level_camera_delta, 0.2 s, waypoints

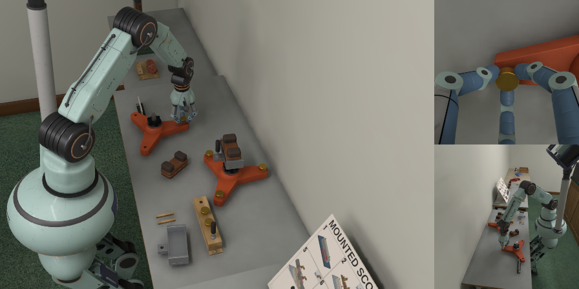R -120 1180 1467, 0 100 1, -95 0 30, 21, tips 0 -18 146, 16 9 146, -17 10 146. Base. Camera 1237, 1 67 74, 100 -1 0

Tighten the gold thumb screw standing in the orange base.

R500499500500559501485t500514493i481490489m518488489
